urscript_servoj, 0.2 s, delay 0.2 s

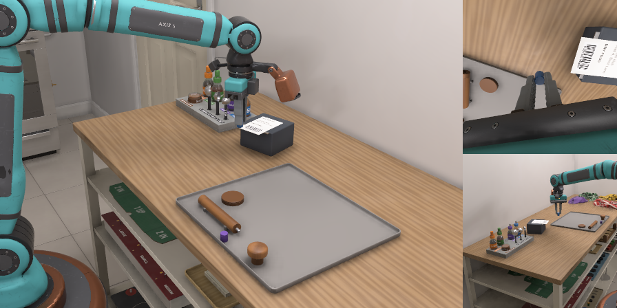R joints 1 4 99 0 77 39, 700 -13 143, 0 -1 -100, 64 77 0, 16. Base. Camera 275 -1255 680, 28 86 -44, 95 -30 0
servoj([0.0180, 0.0783, 1.7200, -0.0054, 1.3394, 0.6763])
rq_move(218)
set_base([0.000, 0.000, 0.0000])

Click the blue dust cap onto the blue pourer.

servoj([-0.1693, 0.1718, 1.5547, 0.0017, 1.4100, 0.8621])
rq_move(237)
